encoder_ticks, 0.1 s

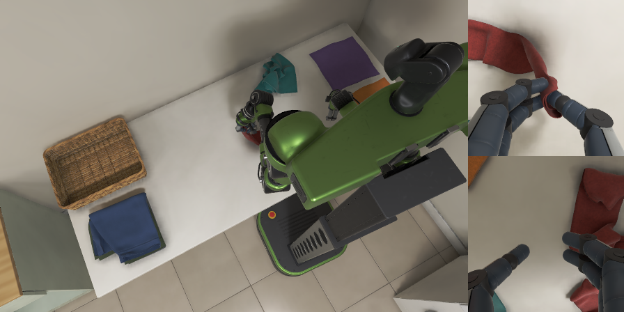R joints -2 -19 105 -26 -53 -137, 393 -246 102, 0 0 -100, -86 51 0, 39, tips 0 -28 145, 12 27 147, -12 27 147. L joints -17 2 92 -39 -103 -80, 460 174 144, 1 -1 -100, 1 100 -1, 0, tips 0 5 144, 12 -6 146, -12 -5 147. Torso joints 814. Base. Camera -159 455 1560, 34 -12 -93, -40 -92 -3
2021,1831,3239,1753,1441,488,39,0,-28,145,12,27,147,-12,27,147,1854,2069,3095,1604,874,1143,0,0,5,144,12,-6,146,-12,-5,147,814,0,0,2048

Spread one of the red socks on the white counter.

2021,1831,3239,1753,1440,488,39,0,-29,145,12,27,147,-12,28,147,1896,2061,3060,1606,931,1142,0,0,-24,125,12,17,133,-12,20,132,814,0,0,2048
